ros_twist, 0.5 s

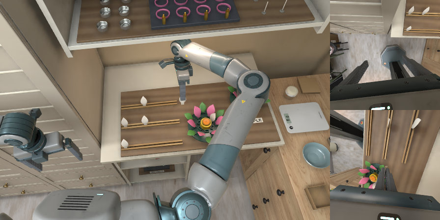R 580 -381 157, -31 5 -95, 94 -16 -31, 4. L 343 139 322, 0 0 -100, 0 -100 0, 128. Base. Camera -17 -174 1120, 50 -10 -86, -26 -97 -4

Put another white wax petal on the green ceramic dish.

right_twist: {linear: {x: -0.109, y: -0.154, z: -0.086}, angular: {x: 0.00, y: 0.00, z: 0.00}}
right_gripper: {position: 0.006}
left_twist: {linear: {x: 0.000, y: -0.001, z: 0.000}, angular: {x: 0.00, y: 0.00, z: 0.00}}
left_gripper: {position: 0.128}
cmd_vel: {linear: {x: 0.000, y: 0.000}, angular: {z: 0.000}}
